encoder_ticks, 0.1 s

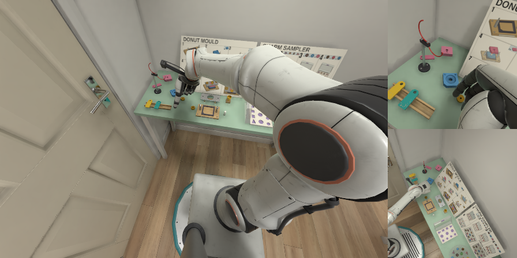R joints -29 1 113 -2 39 17, 525 327 87, -19 34 -92, 98 9 -17, 63, tips 21 10 177, 21 128 179, 9 62 106, -14 57 94, -30 55 85. Torso joints 330. Base. Camera 11 166 584, 55 7 -83, 13 -99 0
1724,2057,3334,2020,2489,2239,63,21,10,177,21,128,179,9,62,106,-14,57,94,-30,55,85,330,0,0,2048

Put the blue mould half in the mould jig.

1732,2055,3340,2081,2460,2095,50,21,19,177,21,118,179,9,62,106,-14,57,93,-30,55,84,330,0,0,2048
